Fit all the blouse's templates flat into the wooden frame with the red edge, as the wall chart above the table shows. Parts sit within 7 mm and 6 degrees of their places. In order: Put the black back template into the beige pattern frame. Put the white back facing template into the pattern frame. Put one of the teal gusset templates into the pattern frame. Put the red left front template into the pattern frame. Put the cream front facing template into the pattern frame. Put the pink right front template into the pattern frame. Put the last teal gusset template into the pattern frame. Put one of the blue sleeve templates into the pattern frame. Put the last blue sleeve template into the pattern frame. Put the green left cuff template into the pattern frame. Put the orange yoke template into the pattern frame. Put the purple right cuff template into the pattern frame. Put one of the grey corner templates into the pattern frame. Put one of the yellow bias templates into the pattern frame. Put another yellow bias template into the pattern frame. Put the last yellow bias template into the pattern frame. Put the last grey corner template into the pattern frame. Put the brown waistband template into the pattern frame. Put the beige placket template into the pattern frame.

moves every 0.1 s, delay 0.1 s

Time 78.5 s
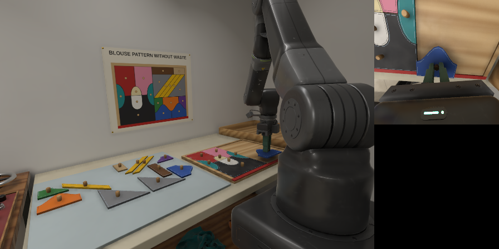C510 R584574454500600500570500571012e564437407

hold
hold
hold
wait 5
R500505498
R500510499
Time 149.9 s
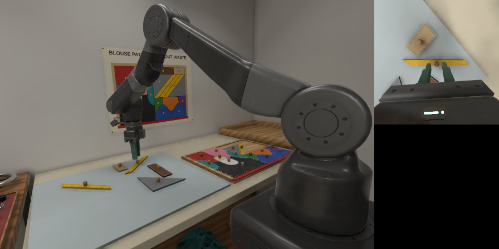C510 R441574451500600500506500600028e488461393

R501503499
R502510499
R502514499
R502513499
R501507499
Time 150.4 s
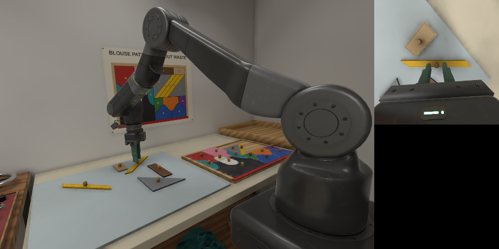C510 R441579451500600500506500600028e487464394

R501502499
hold
hold
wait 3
R503499501
hold
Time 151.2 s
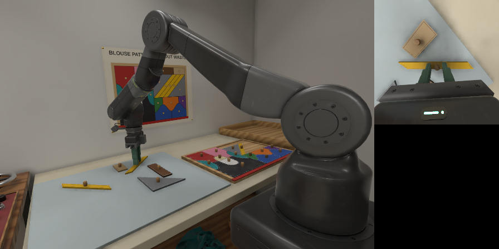C510 R442580451500600500506500600028e487464394

hold
hold
R501499499500500500472
hold
hold
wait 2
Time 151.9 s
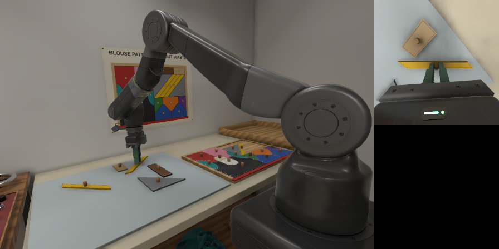C510 R442580451500600500506500600011e487464394

hold
R501497500
R501487500
R502477500
R510476503
R520481507
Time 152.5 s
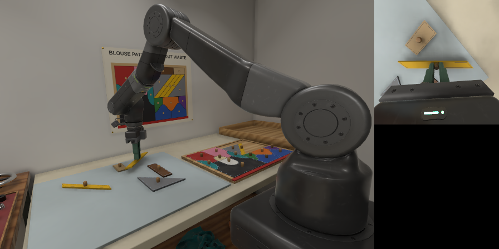C510 R444572452500600500506500600012e489459393

R532486511
R543490514
R553494518
R559497521
R562499522500501500500
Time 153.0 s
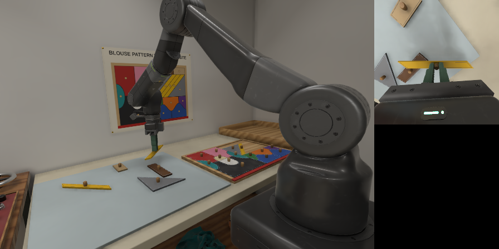C510 R467569460500600500506500600012e503451398

R563499521
R563499521
R562499521
R562499522
R562499522
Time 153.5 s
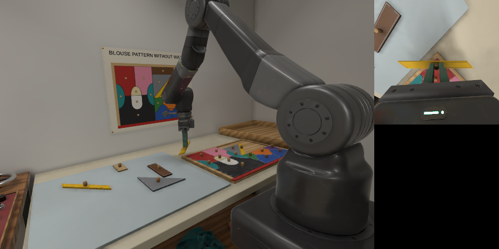C510 R501569471500600500507500600012e520446406

R562500521
R562499521
R562499521
R562499521500501500500
R562499521
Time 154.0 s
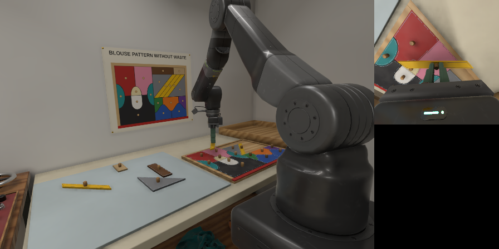C510 R535569481499600500507500600012e538447414

R561499521
R558499520
R554500518
R546504515
R535509511
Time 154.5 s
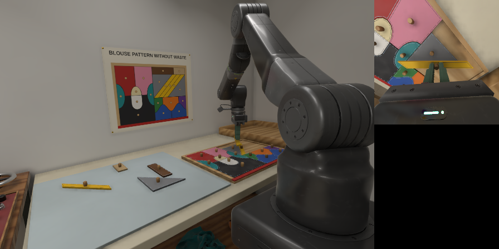C510 R566569491499600499508501600012e554452421

R523512507
R513510504
R506506501
hold
hold
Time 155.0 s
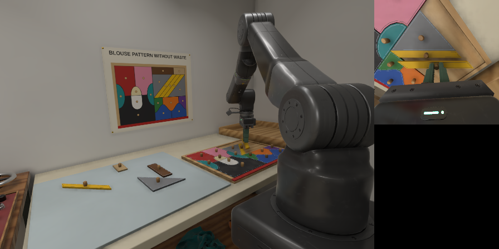C510 R573574494500600500508500600012e558456424

hold
hold
hold
R498499498
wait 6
R501504499
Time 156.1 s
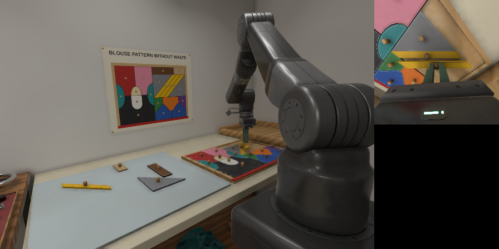C510 R572574493500600500508500600012e558456424

R502510499
R501513499501500499500
R500511498
R497506495
R496502493
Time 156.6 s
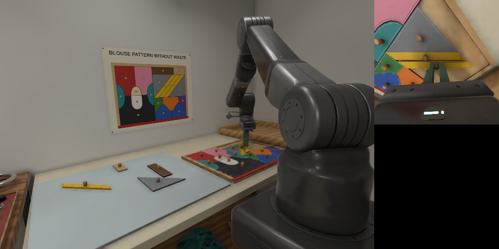C510 R573580493500600500508500600012e558458426

hold
hold
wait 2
R500499498500500500516
hold
R500499499
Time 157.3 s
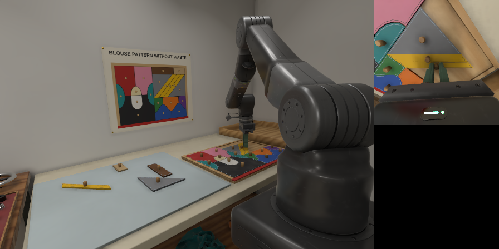C510 R572580492500600500508500600012e557458425

hold
hold
hold
R500497499
R500488499
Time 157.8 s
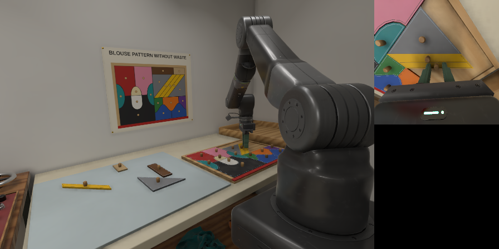C510 R572580492500600500508500600028e557458425

R498479498500501500500
R491479493500502500500
R481485488500504500500
R469490482500506500500
R460493477500508500500
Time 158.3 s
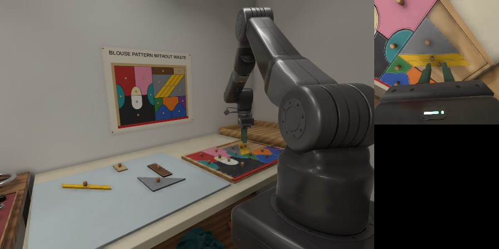C510 R566572489500600500512500599028e553450420

R451495471500511500500
R445497467500512500500
R441499465500512500500
R441500465500513501500
R442499465500513501500
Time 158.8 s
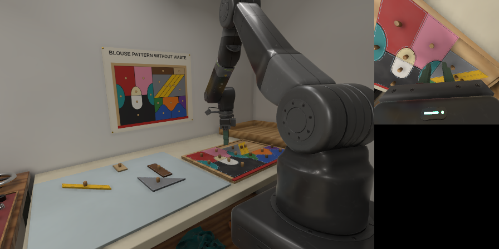C510 R537571473501600500532499595028e536443410

R442499465499512500500
R441499466499512500500
R441499466500513501500
R442499465500513501500
R442499465500512501500
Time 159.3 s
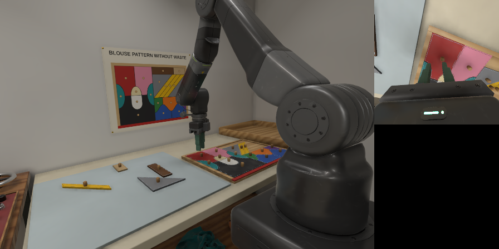C510 R505570456501600500554499584028e519440398

R442500466500512501500
R442500466500513501500
R442499466499513500500
R442499466499512500500
R442500466500512501500
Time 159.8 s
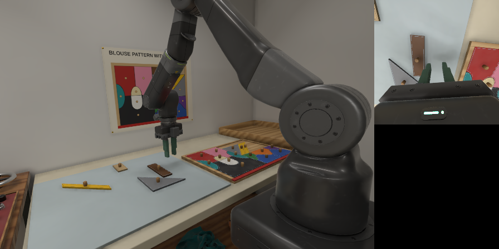C510 R473570439501600500572499569028e502442386

R442500466500513501500
R442499466500513501500
R442499466500512501500
R443499466500512501500
R443499467499513500500
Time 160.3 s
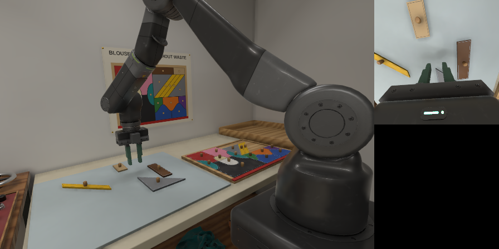C510 R440570421501600501586499550028e487448374

R445499468499512501500
R449500470500511501500
R459503475500509501500
R468506480500507501500
R479507487500505501500
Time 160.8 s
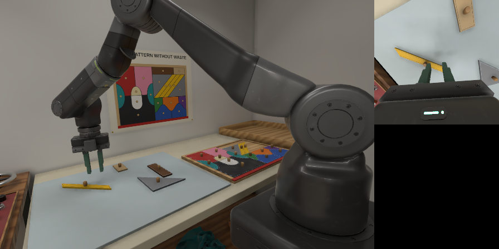C510 R413572407500600500595499532028e475459366

R488507493
R495504497500501500500
hold
hold
R502500500
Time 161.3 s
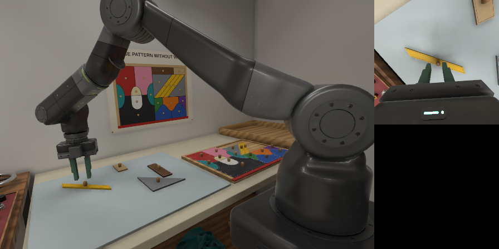C510 R408574404501600501596499528028e472462365

hold
hold
R502499500
R503499501
R503499501
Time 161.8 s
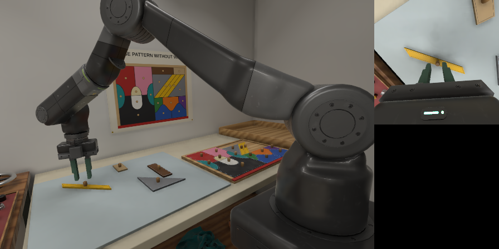C510 R408575404501600500596499528028e472462365

hold
hold
R503506499
R504513499
R503514499
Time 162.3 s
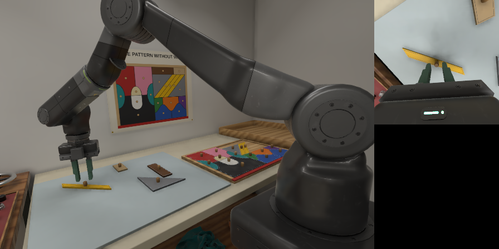C510 R409578404501600500596499528028e472463365

R502510500
R501504500500500501500
hold
hold
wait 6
R501499499500500500472
